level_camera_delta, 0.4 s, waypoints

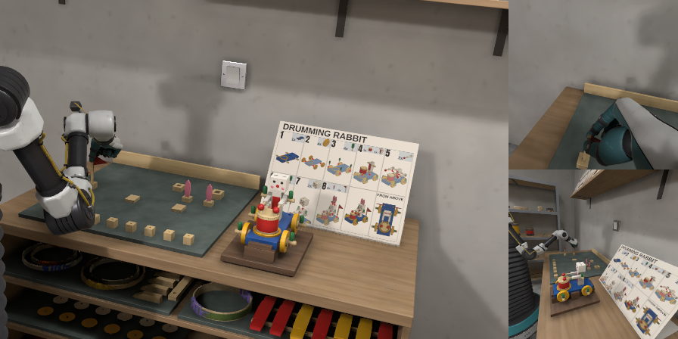R -437 574 1698, -44 85 27, 37 -10 92, 0, tips 15 38 125, 17 55 126, 6 44 74, -10 40 65, -22 39 58. Base. Camera 690, 3 32 95, 100 -9 0

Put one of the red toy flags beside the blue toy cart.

R500494500500500500501t501510497i501490497m500500496r500500496l501500497 B500500500
